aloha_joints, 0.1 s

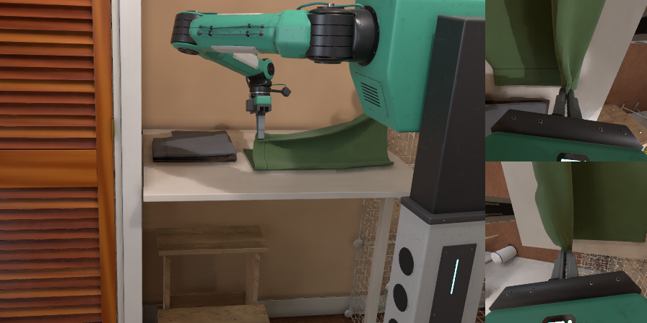R joints 77 38 -85 94 96 -96 144, 552 -182 179, -32 3 -95, 95 4 -32, 4. L joints 84 43 -108 95 98 -82 135, 528 250 98, -34 4 -94, -94 9 34, 5. Torso joints 771. Base. Camera -1163 803 620, 91 -27 -33, -26 -96 5
[1.470, 0.748, -1.888, 1.655, 1.709, -1.434, 2.354, 0.05, 1.346, 0.670, -1.492, 1.644, 1.675, -1.674, 2.517, 0.03, 0.771, 0.000, 0.000, 0.000]

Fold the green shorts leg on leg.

[1.455, 0.705, -1.887, 1.568, 1.741, -1.462, 2.324, 0.03, 1.333, 0.613, -1.508, 1.491, 1.682, -1.677, 2.448, 0.01, 0.771, 0.000, 0.000, 0.000]
